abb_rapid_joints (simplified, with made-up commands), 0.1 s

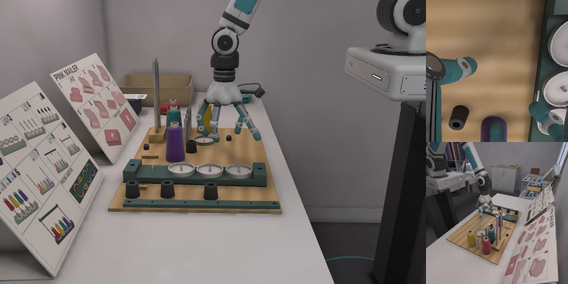R joints 1 36 117 1 27 -33, 521 -9 103, 0 1 -100, 86 51 1, 80, tips 0 -48 147, 111 -36 130, 28 39 147, -28 39 147, -111 -36 131. Torso joints 729. Base. Camera 562 1058 471, -1 -94 -35, -100 1 1
MoveAbsJ [1.4,36.1,116.8,0.9,26.7,-33.1], v10, fine, tool0;
g_MoveTo 79.7;
Set_thumb [0.0,-47.7,146.7];
Set_index [111.3,-36.0,130.5];
Set_middle [28.0,38.8,146.7];
Set_ring [-28.1,38.9,146.6];
Set_little [-111.4,-36.1,130.5];
Set_torso [728.7];
Set_base [0.0,0.0,0.0];

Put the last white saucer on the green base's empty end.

MoveAbsJ [7.0,36.4,113.3,0.1,29.9,-20.9], v400, fine, tool0;
g_MoveTo 79.9;
Set_thumb [0.0,-47.8,146.7];
Set_index [112.2,-36.2,129.7];
Set_middle [28.3,38.3,146.7];
Set_ring [-28.2,39.1,146.6];
Set_little [-112.2,-37.0,128.7];
Set_base [-0.1,0.1,0.0];
